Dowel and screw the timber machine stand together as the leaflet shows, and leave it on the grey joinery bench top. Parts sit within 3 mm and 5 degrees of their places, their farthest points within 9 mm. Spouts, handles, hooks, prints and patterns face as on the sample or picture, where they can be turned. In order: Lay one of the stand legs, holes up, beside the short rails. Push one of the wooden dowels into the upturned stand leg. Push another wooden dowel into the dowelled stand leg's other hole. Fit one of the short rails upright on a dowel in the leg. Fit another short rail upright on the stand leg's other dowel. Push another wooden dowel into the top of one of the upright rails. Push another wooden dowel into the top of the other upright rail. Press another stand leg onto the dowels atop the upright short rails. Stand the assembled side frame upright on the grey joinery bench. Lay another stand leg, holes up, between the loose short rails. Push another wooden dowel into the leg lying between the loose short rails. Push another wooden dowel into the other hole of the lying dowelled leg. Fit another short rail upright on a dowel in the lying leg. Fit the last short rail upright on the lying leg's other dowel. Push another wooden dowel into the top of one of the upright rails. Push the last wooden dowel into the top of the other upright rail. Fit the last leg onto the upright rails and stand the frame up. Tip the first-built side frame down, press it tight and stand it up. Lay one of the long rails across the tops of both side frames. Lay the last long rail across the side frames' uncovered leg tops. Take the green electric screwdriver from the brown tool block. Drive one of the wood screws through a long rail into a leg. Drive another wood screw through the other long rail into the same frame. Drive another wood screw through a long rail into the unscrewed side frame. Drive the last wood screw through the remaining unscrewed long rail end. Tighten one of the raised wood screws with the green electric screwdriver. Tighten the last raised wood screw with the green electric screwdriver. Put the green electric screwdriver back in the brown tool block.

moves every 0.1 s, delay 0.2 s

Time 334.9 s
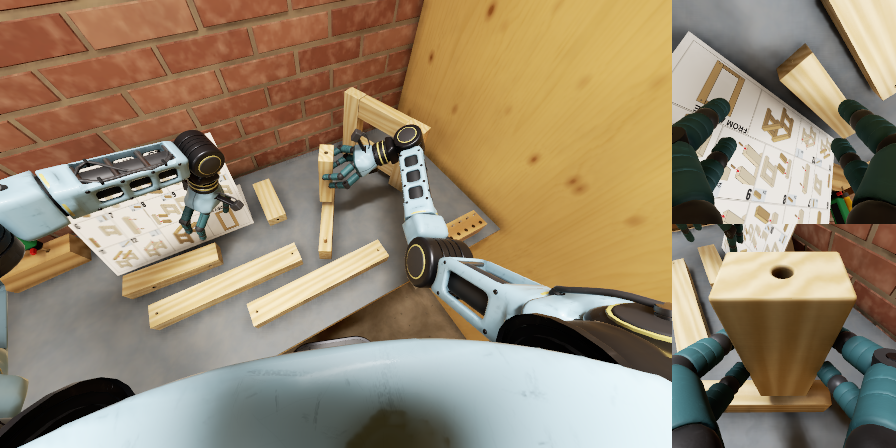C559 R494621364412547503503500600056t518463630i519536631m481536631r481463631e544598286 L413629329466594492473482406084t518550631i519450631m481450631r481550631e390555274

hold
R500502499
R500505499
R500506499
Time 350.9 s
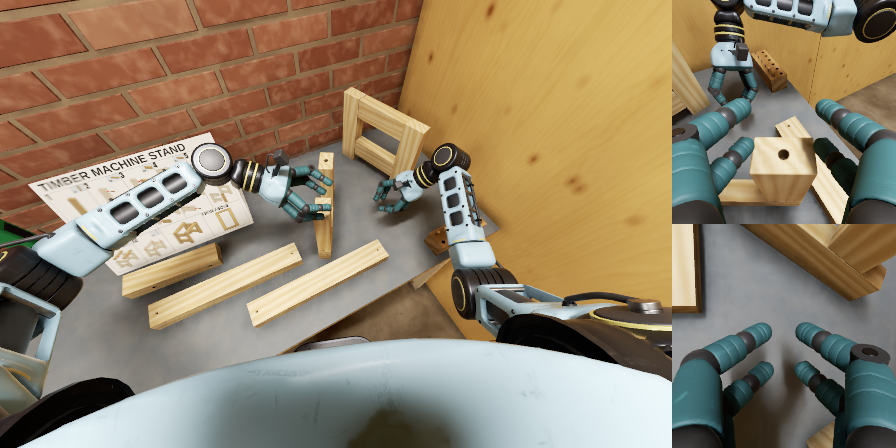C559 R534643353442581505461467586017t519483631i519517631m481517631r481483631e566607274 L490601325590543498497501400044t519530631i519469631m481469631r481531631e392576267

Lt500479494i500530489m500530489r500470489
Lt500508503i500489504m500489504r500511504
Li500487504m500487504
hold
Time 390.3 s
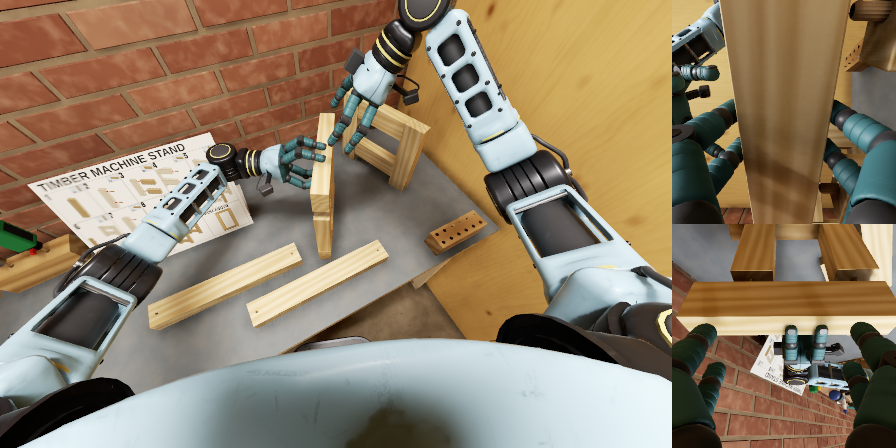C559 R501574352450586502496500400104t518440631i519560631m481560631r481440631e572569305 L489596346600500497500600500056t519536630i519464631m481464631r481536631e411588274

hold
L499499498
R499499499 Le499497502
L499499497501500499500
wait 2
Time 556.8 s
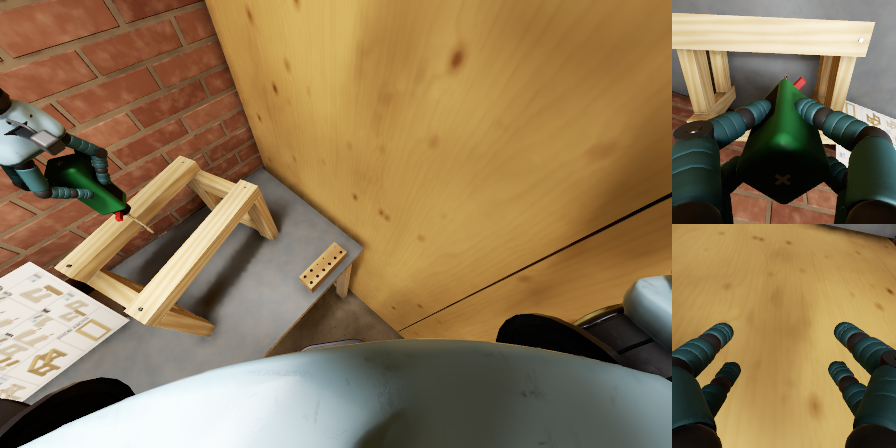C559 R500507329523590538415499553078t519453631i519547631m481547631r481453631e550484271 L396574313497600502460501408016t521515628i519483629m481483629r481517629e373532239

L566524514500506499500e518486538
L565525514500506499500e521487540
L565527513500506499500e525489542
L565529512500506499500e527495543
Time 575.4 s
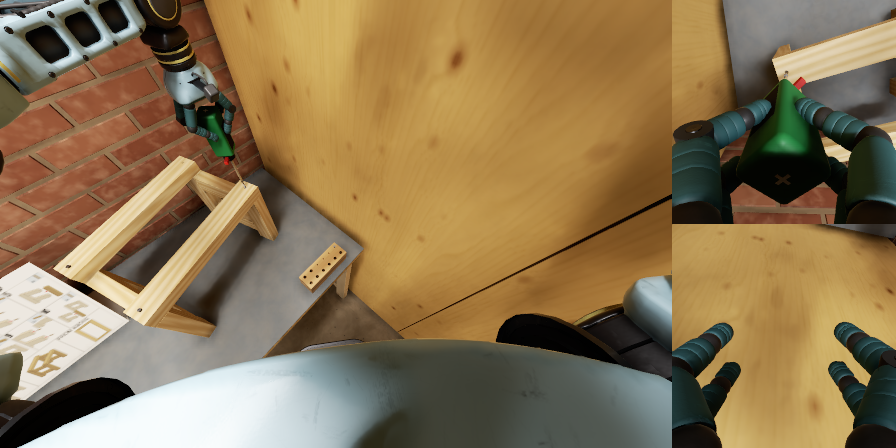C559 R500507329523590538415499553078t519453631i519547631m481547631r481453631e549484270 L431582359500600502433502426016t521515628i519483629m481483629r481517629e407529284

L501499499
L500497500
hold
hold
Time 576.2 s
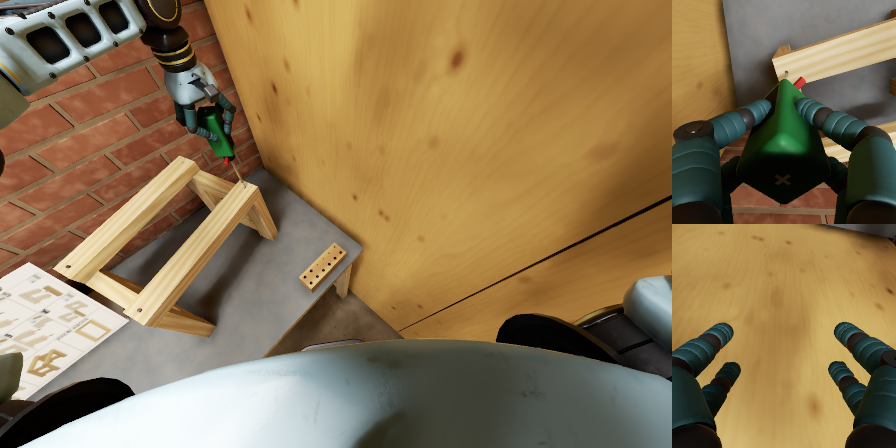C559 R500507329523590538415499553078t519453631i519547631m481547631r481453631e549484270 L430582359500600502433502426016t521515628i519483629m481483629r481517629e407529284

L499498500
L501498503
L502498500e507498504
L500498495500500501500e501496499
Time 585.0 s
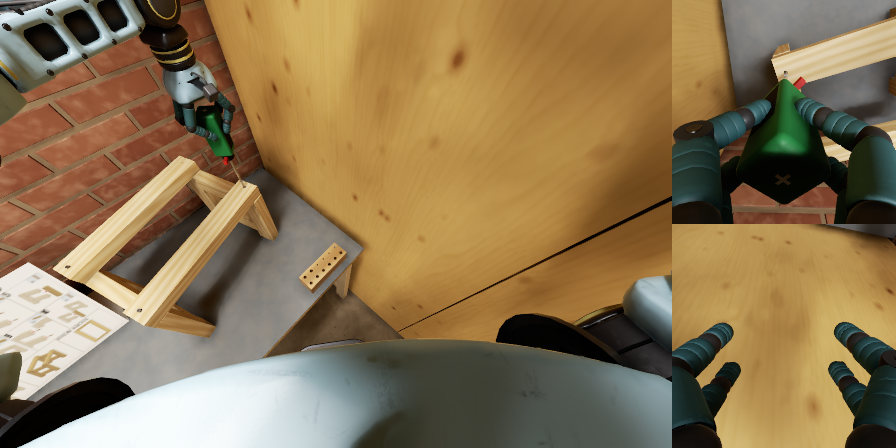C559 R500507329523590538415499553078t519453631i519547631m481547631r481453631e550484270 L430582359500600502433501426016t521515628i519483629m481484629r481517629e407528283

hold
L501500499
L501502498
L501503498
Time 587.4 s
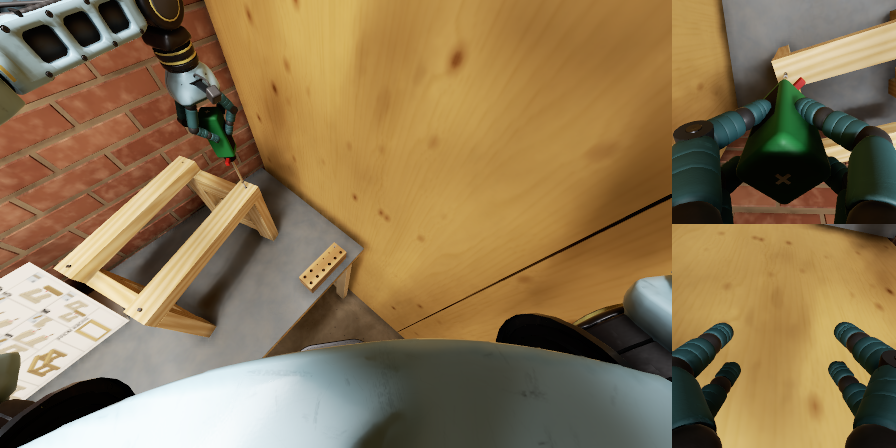C559 R500507329523590538415499553078t519453631i519547631m481547631r481453631e549484270 L432582358500600503433502426016t521515628i519483629m481484629r481517629e407528284

hold
hold
hold
L501499498
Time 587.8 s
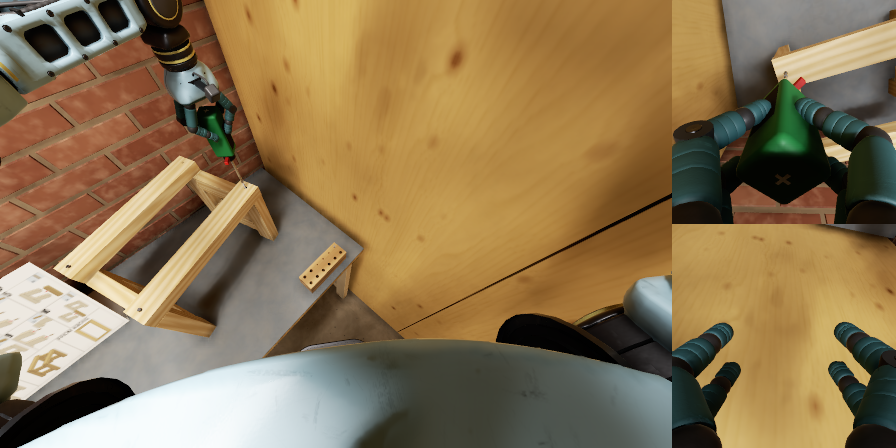C559 R500507329523590538415499553078t519453631i519547631m481547631r481453631e549484270 L431582358500600502433501426016t521515628i519483629m481484629r481517629e407528284

L501501498
L502504498
L503505499
L504504499
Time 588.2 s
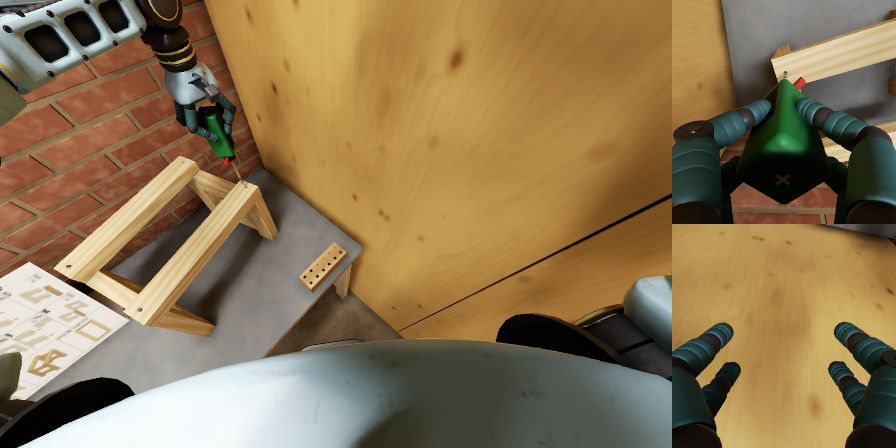C559 R500507329523590538415499553078t519453631i519547631m481547631r481453631e549484270 L431582358500600502433502426016t521515628i519483629m481484629r481517629e407528284

L503504499
L502504498
L500504498
L499504497
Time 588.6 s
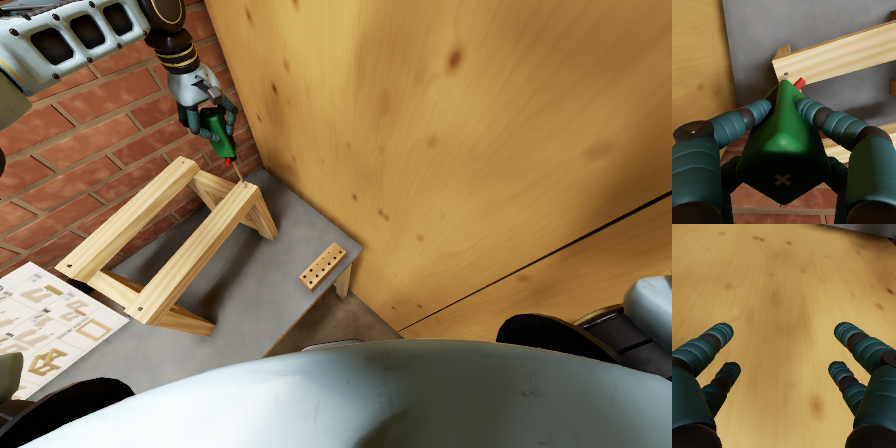C559 R500507329523590538415499553078t519453631i519547631m481547631r481453631e549485271 L432583359500600503433502426016t521515628i519483629m481484629r481517629e407529285

L498504497
L498504497
L498504498
L498504499
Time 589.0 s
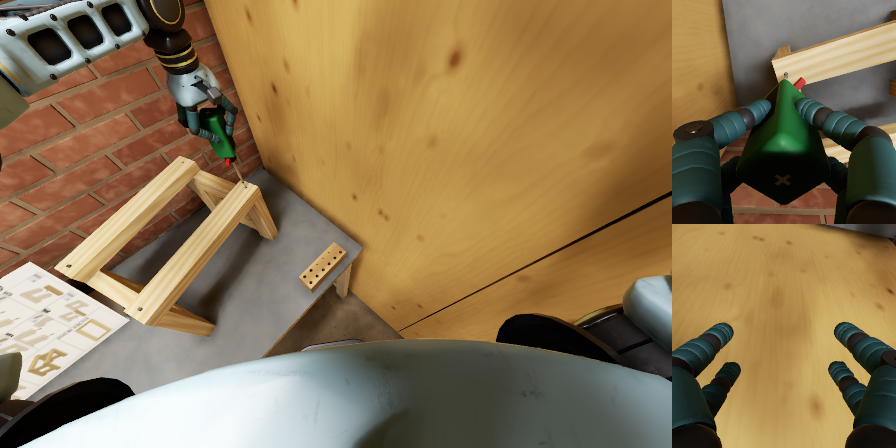C559 R500507329523590538415499553078t519453631i519547631m481547631r481453631e549485271 L431583358500600503433502426016t521515628i519483629m481484629r481517629e406529284

L498504500
L498504501
L499504501
L500504501
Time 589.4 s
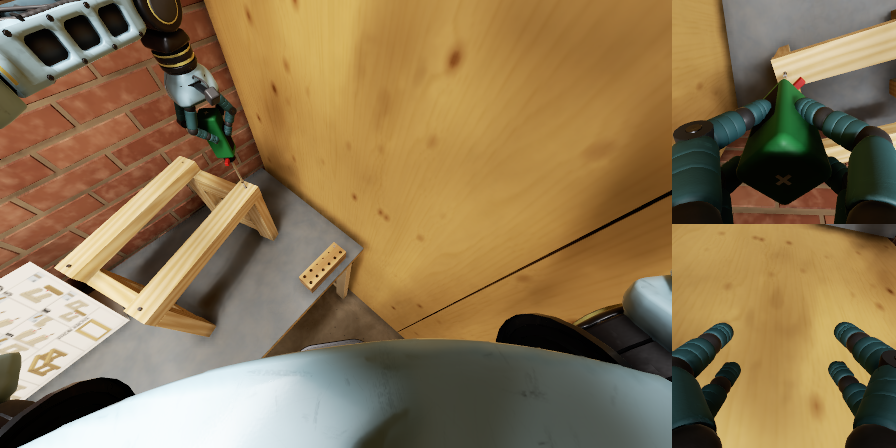C559 R500507329523590538415499553078t519453631i519547631m481547631r481453631e549485271 L430583359500600503433502426016t521515628i519483629m481484629r481517629e406529284

L501504501
L502504501
L503504501
L503504500
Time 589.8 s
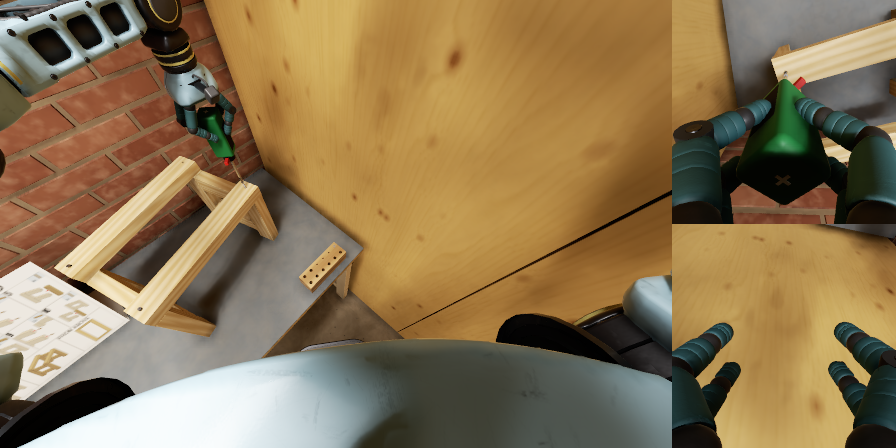C559 R500507329523590538415499553078t519453631i519547631m481547631r481453631e549485271 L430583359500600503433502426016t521515628i519483629m481484629r481517629e407529285

L502506498
L500508496
hold
L499509498
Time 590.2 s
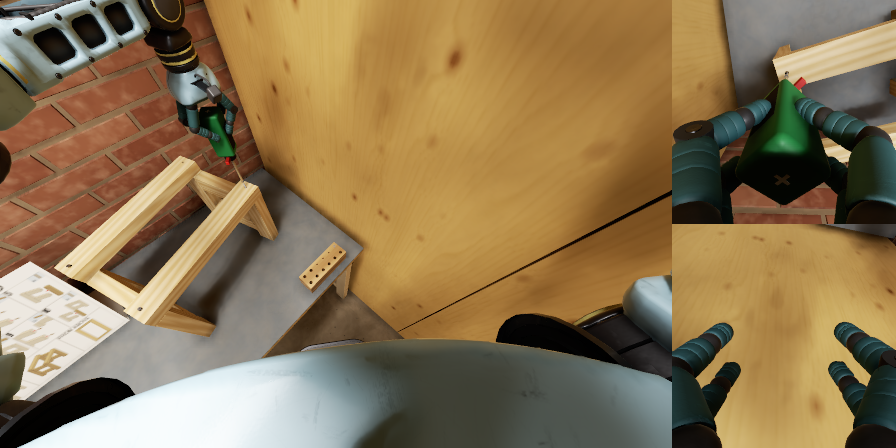C559 R500507329523590538415499553078t519453631i519547631m481547631r481453631e549485271 L431583359500600503433502426016t521515628i519483629m481484629r481517629e407529285

hold
hold
hold
hold
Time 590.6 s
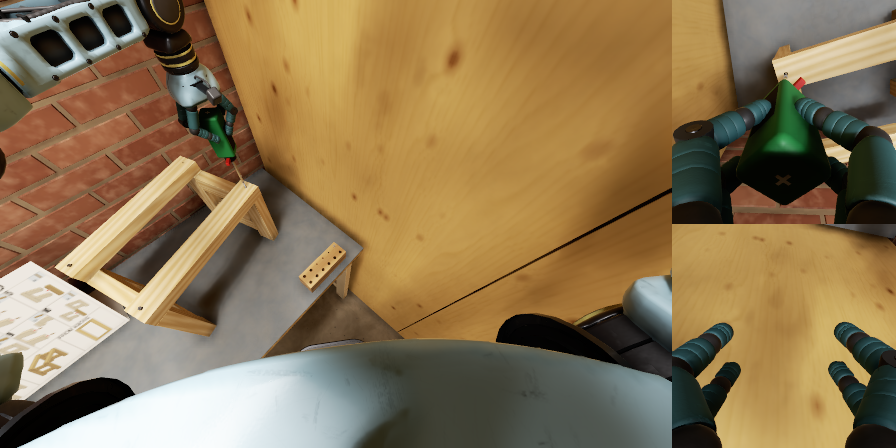C559 R500507329523590538415499553078t519453631i519547631m481547631r481453631e549485272 L431583359500600503433502426016t521515628i519483629m481484629r481517629e406529286

hold
hold
L499502499e501498500
L500497499e502496500
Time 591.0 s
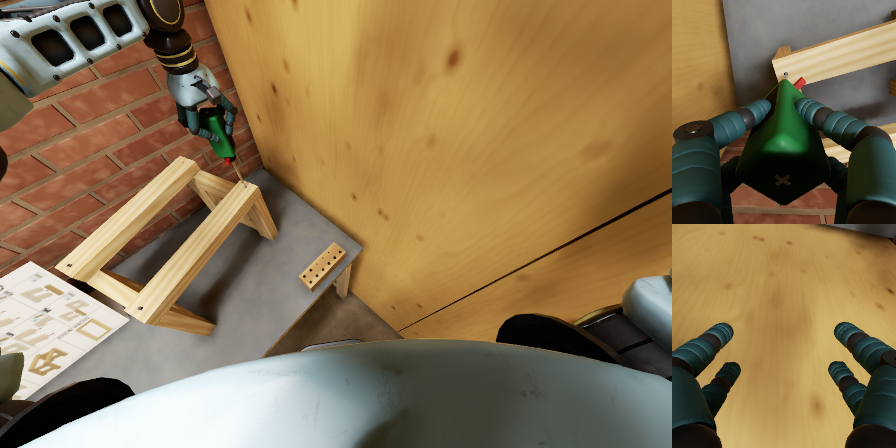C559 R500507330523590538415499553078t519453631i519547631m481547631r481453631e548485272 L431583359500600503433502426016t521515628i519483629m481484629r481517629e406529286

L500495499e502496500
Le501498500
hold
hold
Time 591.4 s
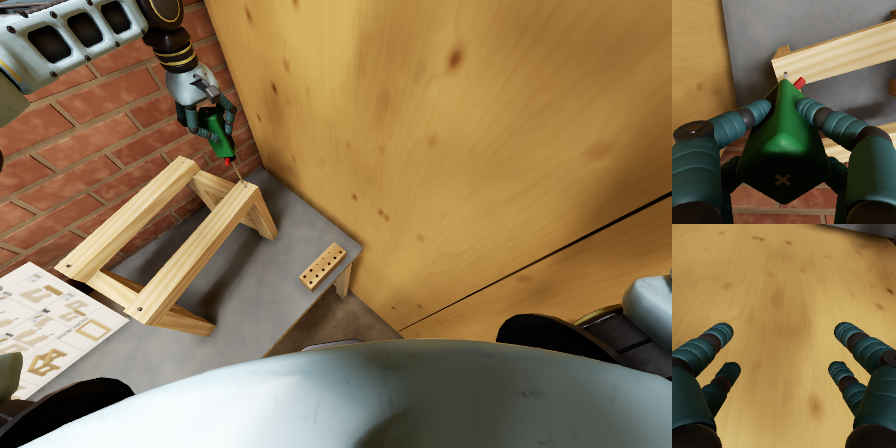C559 R500507329523590538415499553078t519453631i519547631m481547631r481453631e549485271 L431582359500600502433501426016t521515628i519483629m481484629r481517629e407528284

hold
hold
hold
L501499500
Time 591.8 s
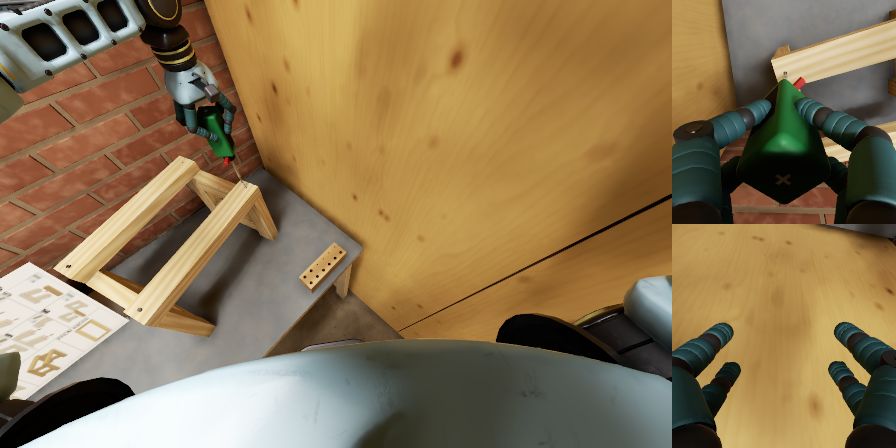C559 R500507329523590538415499553078t519453631i519547631m481547631r481453631e549484270 L431582358500600502433502426016t521515628i519483629m481484629r481517629e407528284

L501499500
L501499499
hold
hold
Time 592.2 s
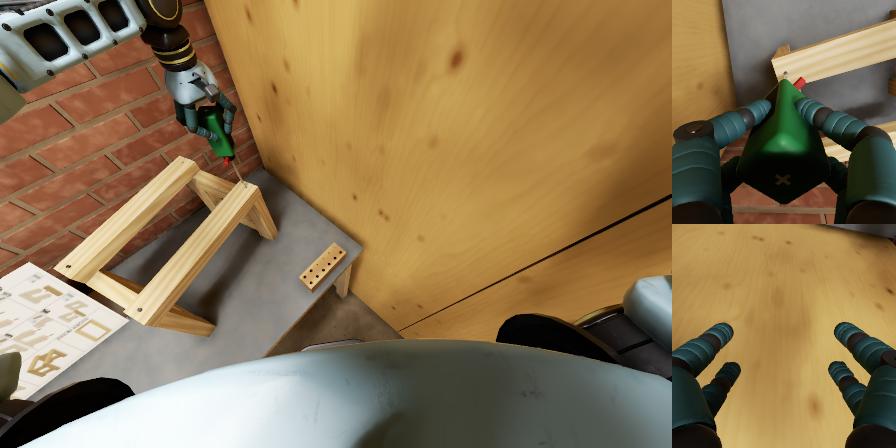C559 R500507329523590538415499553078t519453631i519547631m481547631r481453631e549484270 L431582359500600502433501426016t521515628i519483629m481484629r481517629e407528284

L501497498
L501496499
hold
hold
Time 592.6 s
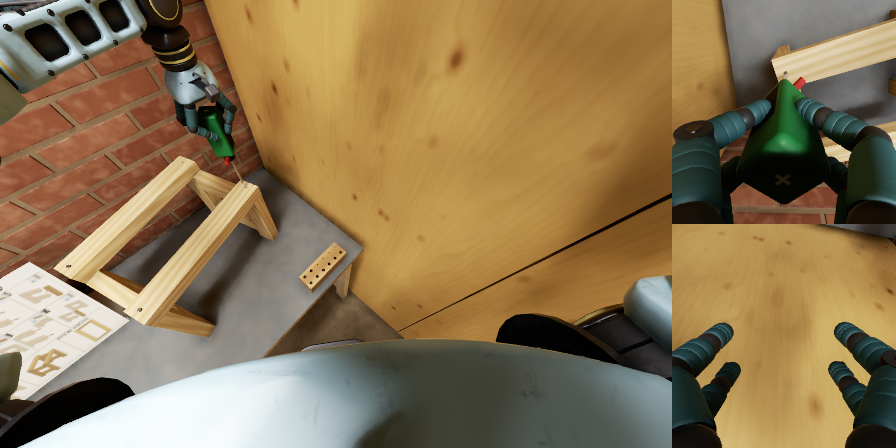C559 R500507329523590538415499553078t519453631i519547631m481547631r481453631e549484270 L431582359500600502433501426016t521515628i519483629m481484629r481517629e407528284

hold
hold
hold
L501498497
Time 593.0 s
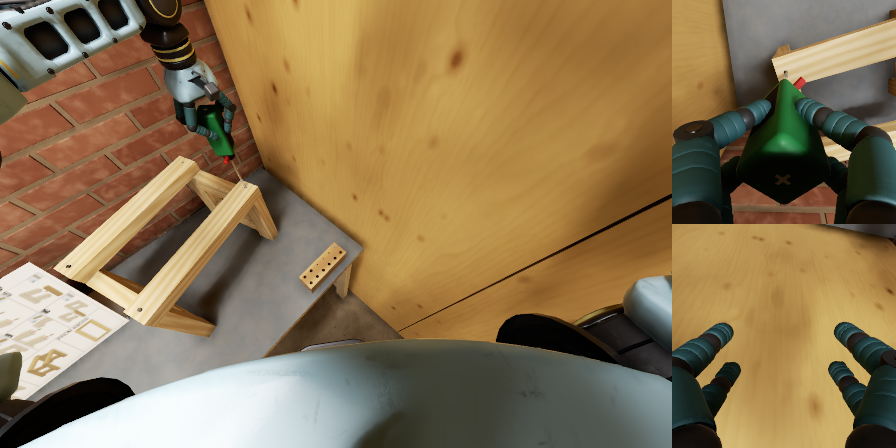C559 R500507329523590538415499553078t519453631i519547631m481547631r481453631e549484270 L431581359500600502433501426016t521515628i519483629m481484629r481517629e407528284

hold
hold
hold
hold
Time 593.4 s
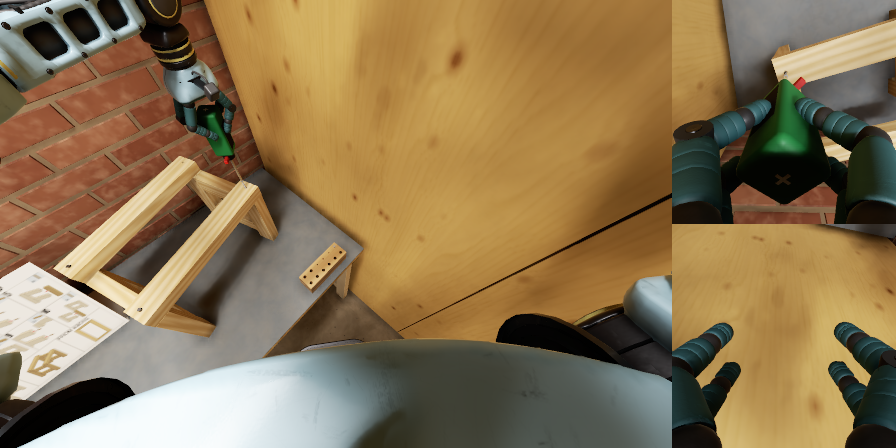C559 R500507329523590538415499553078t519453631i519547631m481547631r481453631e549484270 L431581359500600502433501426016t521515628i519483629m481484629r481517629e407528284

L503499499
L505500500
L505501501
L503502500
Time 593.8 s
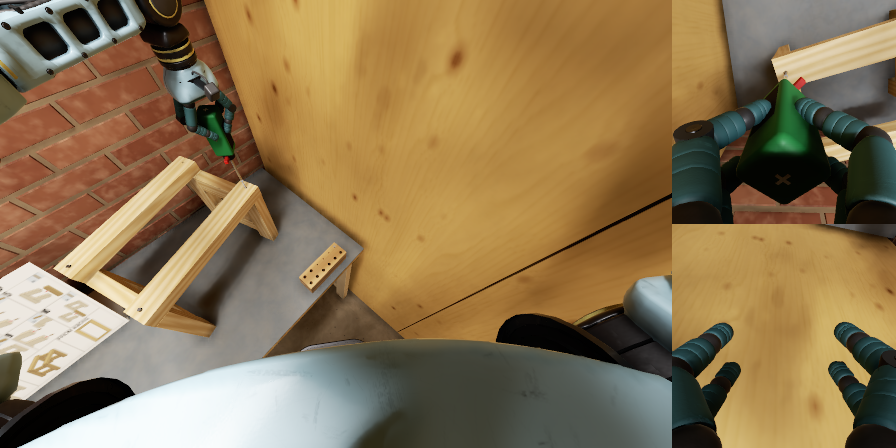C559 R500507329523590538415499553078t519453631i519547631m481547631r481453631e549484270 L431582359500600502433501426016t521515628i519483629m481484629r481517629e407528284

L502503499
L501504498
L499505498
L498507498
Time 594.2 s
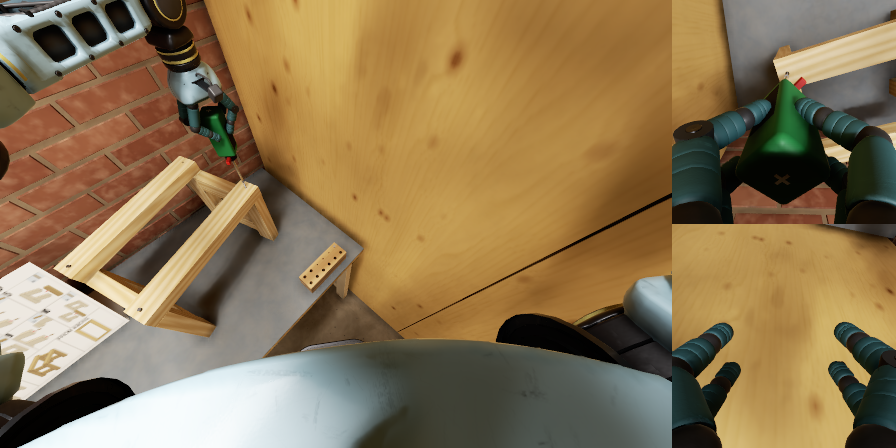C559 R500507329523590538415499553078t519453631i519547631m481547631r481453631e549484271 L432583359499600502433501426016t521515628i519483629m481484629r481517629e408528285

L498508498
L498508499
hold
hold
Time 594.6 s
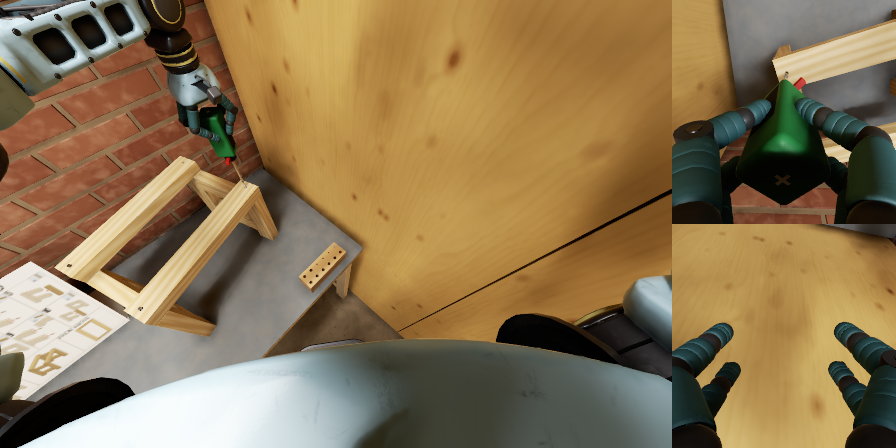C559 R500507329523590538415499553078t519453631i519547631m481547631r481453631e549485272 L431583360500600503433502426016t521515628i519483629m481484629r481517629e407529286

hold
hold
hold
hold
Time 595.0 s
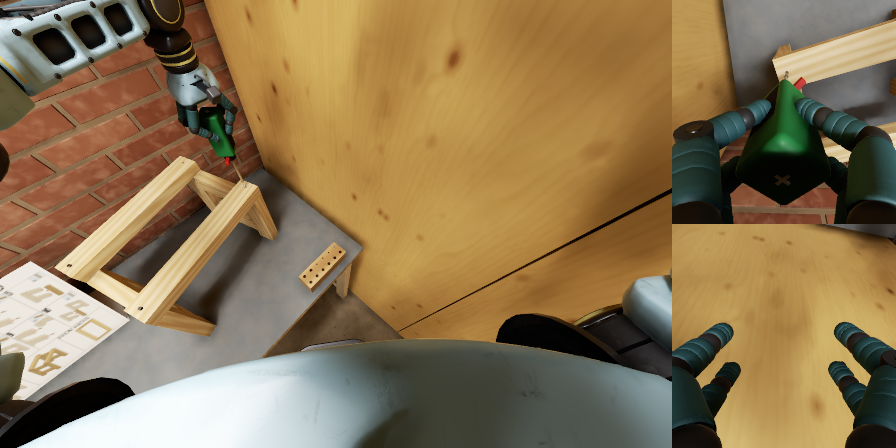C559 R500507330523590538415499553078t519453631i519547631m481547631r481453631e549485272 L431583360500600503433502426016t521515628i519483629m481484629r481517629e407529286

hold
hold
hold
L501499498
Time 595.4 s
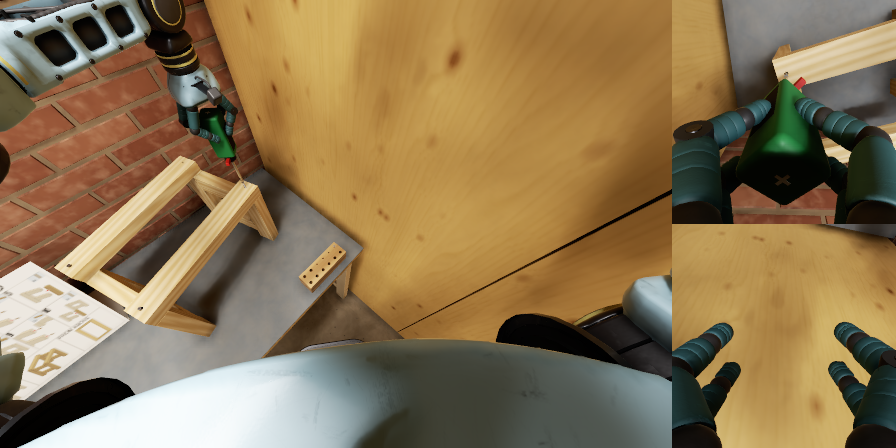C559 R500507329523590538415499553078t519453631i519547631m481547631r481453631e549485272 L431583360500600503433502426016t521515628i519483629m481484629r481517629e407529285

L501493498
L501492498
L501492498
hold
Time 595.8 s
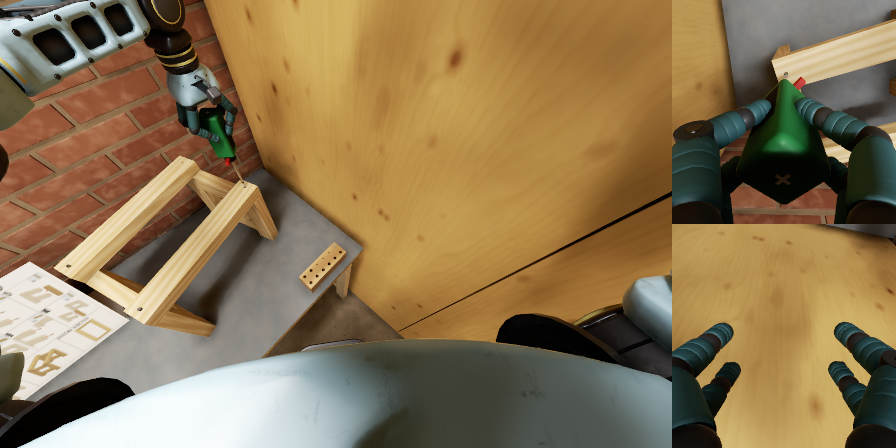C559 R500507329523590538415499553078t519453631i519547631m481547631r481453631e549485271 L431583359500600502433501426016t521515628i519483629m481484629r481517629e407529285

hold
hold
L501499498500495500500
L501499499500489500500
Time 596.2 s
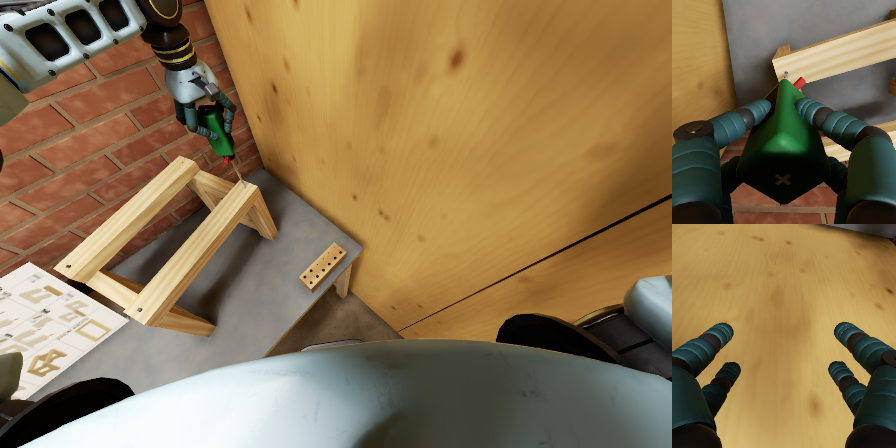C559 R500507329523590538415499553078t519453631i519547631m481547631r481453631e549484271 L431581359500600502433502426016t521515628i519483629m481484629r481517629e407528284

L501499499500484500500
L501498498500481500500e504497501
L501498498501480500500
L502498498501480500500
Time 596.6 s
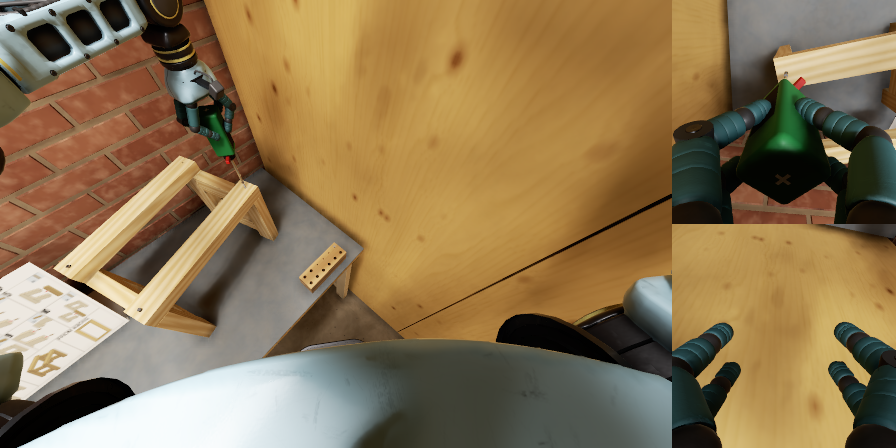C559 R500507329523590538415499553078t519453631i519547631m481547631r481453631e549484270 L431582359499600502446501416016t521515628i519483629m481484629r481517629e407528284

L502498498501480500500
L501498498500480500500
L501498498500482500500
L501498499500485500500
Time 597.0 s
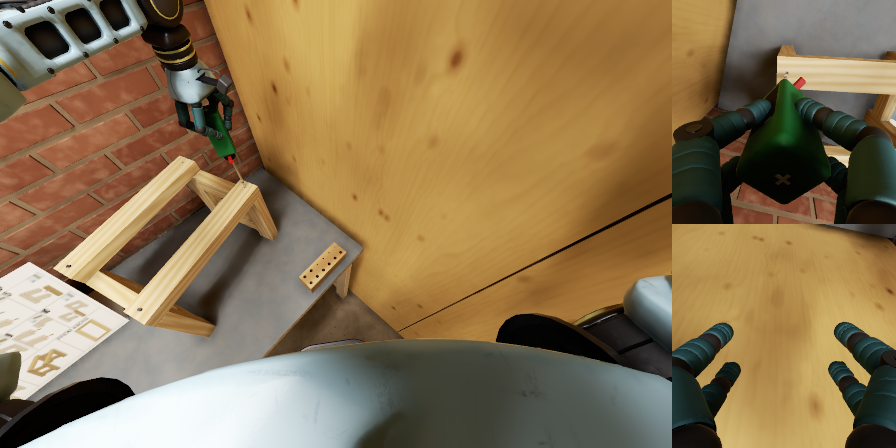C559 R500507329523590538415499553078t519453631i519547631m481547631r481453631e549484271 L431582359499600503468502405016t521515628i519483629m481484629r481517629e408527284

L501498498500490500500
L501498498
hold
hold
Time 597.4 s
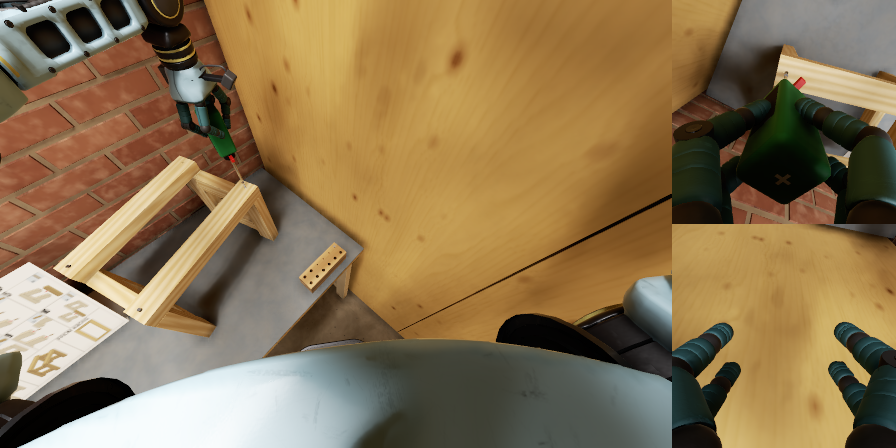C559 R500507329523590538415499553078t519453631i519547631m481547631r481453631e549484270 L431582359499600502481502402016t521515628i519483629m481484629r481517629e408527284

L502499499
L502500499
L501501499
L501502498
L501502498
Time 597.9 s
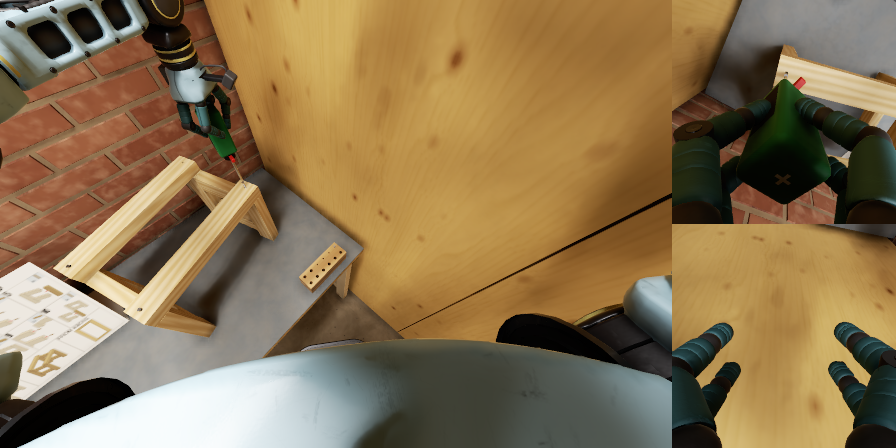C559 R500507329523590538415499553078t519453631i519547631m481547631r481453631e549484270 L431582359499600502482502402016t521515628i519483629m481484629r481517629e408527284

L501503498
L500504498
L500506499
L500507499
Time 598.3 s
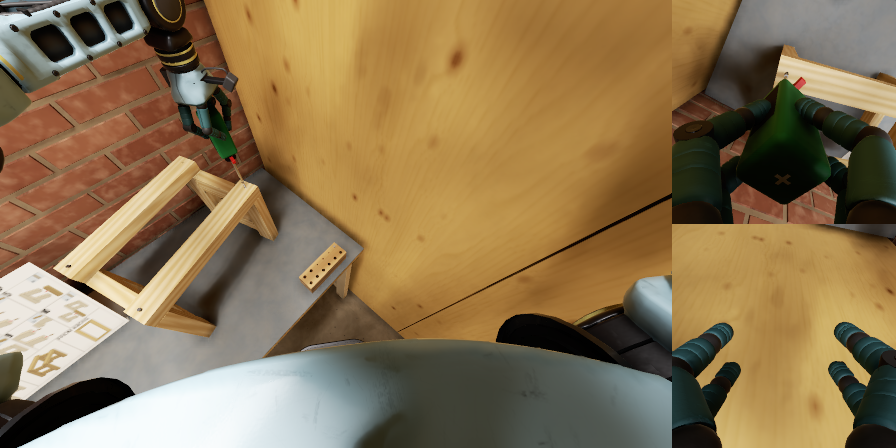C559 R500507329523590538415499553078t519453631i519547631m481547631r481453631e549484271 L431583359499600502482502402016t521515628i519483629m481484629r481517629e408528285

L500507500
hold
hold
hold
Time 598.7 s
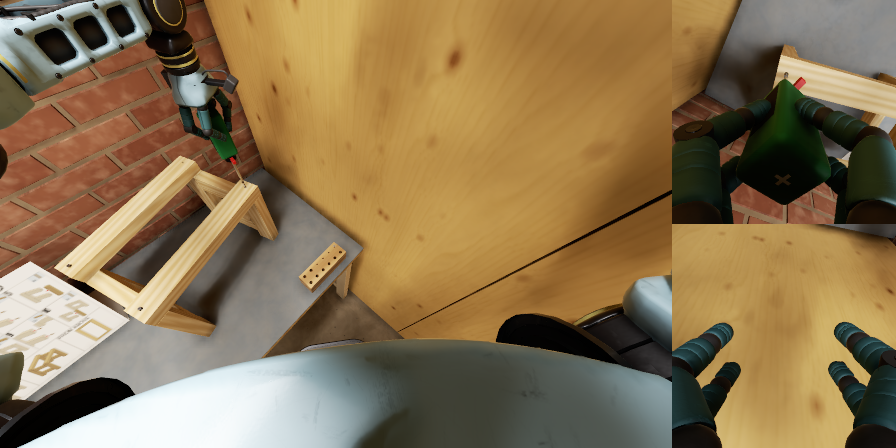C559 R500507329523590538415499553078t519453631i519547631m481547631r481453631e549485271 L431584360499600503482502402016t521515628i519483629m481484629r481517629e408528285

L500505499
hold
hold
L500509499e501501501
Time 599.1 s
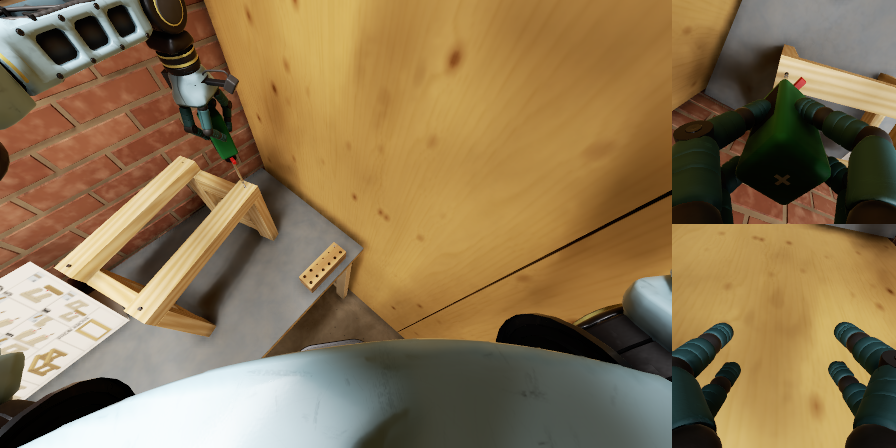C559 R500507329523590538415499553078t519453631i519547631m481547631r481453631e549485271 L431584360499600502482502402016t521515628i519483629m481484629r481517629e408529286

L500512499
L500513499
hold
L499513500
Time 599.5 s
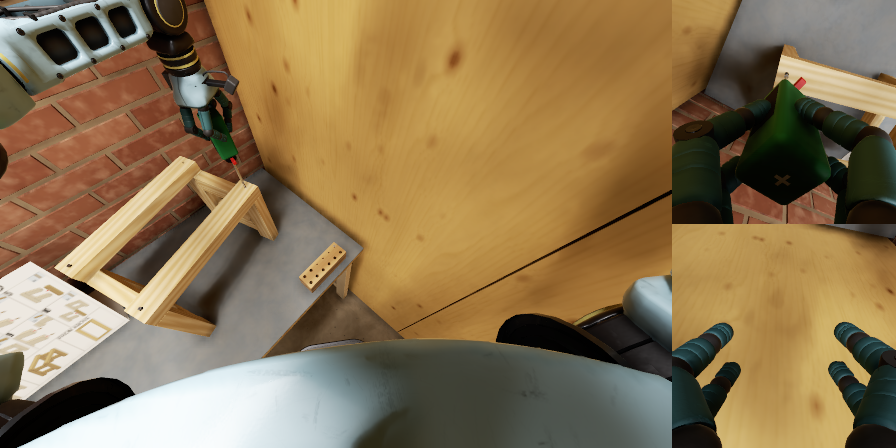C559 R500507329523590538415499553078t519453631i519547631m481547631r481453631e549485272 L431584360499600503482503402016t521515628i519483629m481484629r481517629e408528286

hold
hold
hold
L499513500
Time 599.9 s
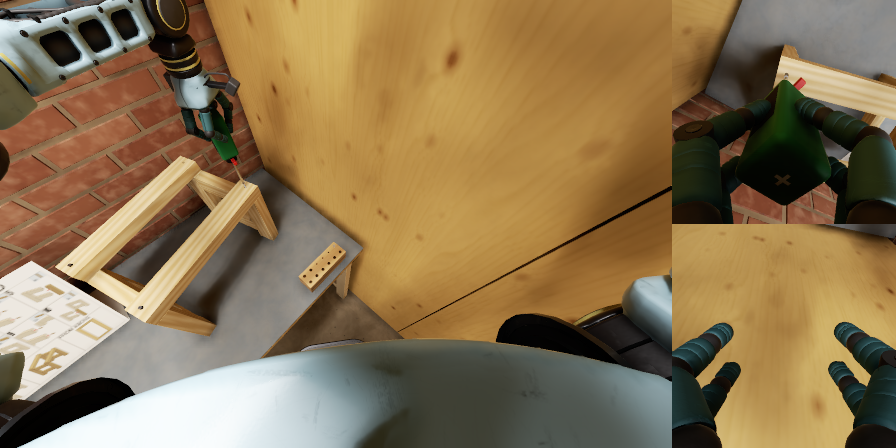C559 R500507330523590538415499553078t519453631i519547631m481547631r481453631e548485273 L431585360498600503482503402016t521515628i519483629m481484629r481517629e408528286

hold
hold
hold
L498512500
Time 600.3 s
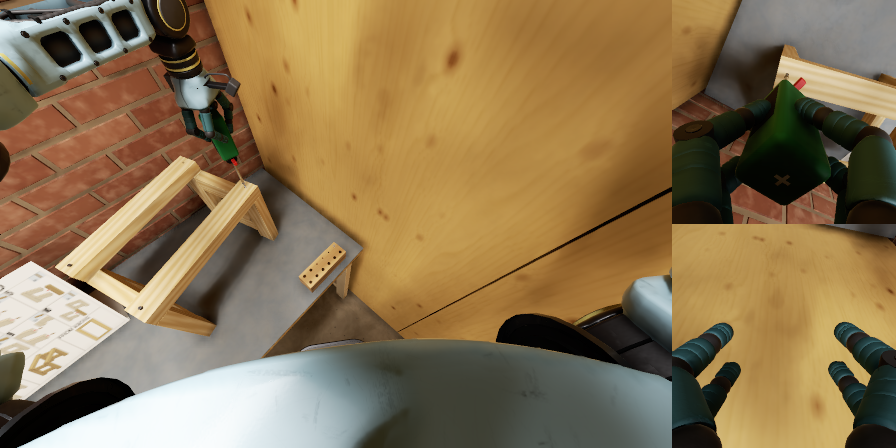C559 R500507330523590538415499553078t519453631i519547631m481547631r481453631e548485273 L431585360498600503482503402016t521515628i519483629m481484629r481517629e408529287

hold
L499512499
L499512499
hold
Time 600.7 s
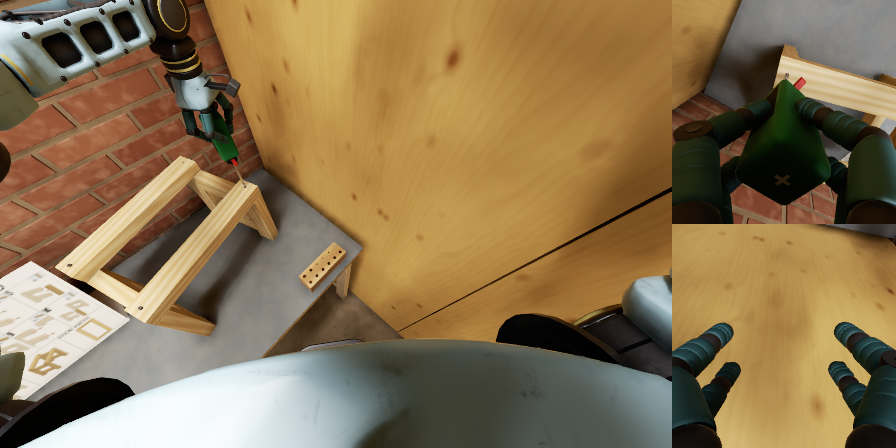C559 R500507330523590538415499553078t519453631i519547631m481547631r481453631e548485272 L430585360498600503482503402016t521515628i519483629m481484629r481517629e408529286

L499512500t497466476m500549454
hold
hold
hold
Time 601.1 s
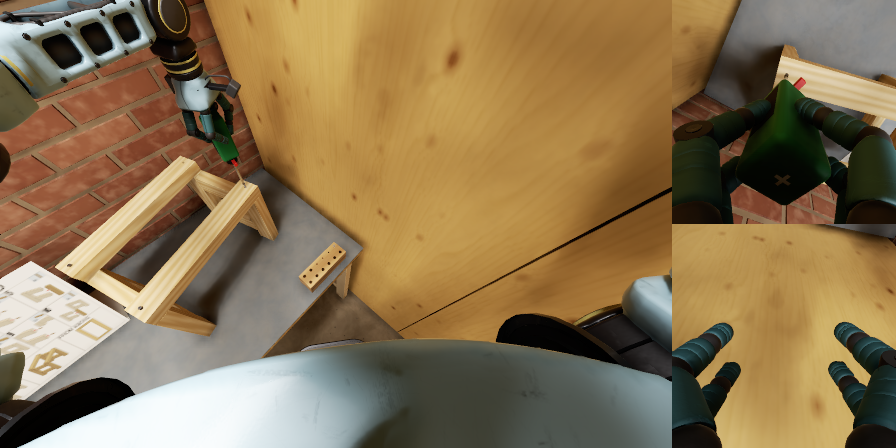C559 R500507330523590538415499553078t519453631i519547631m481547631r481453631e548485272 L430586360498600503483503402016t521515628i519483629m481484629r481517629e408529286

L499512499
hold
hold
hold
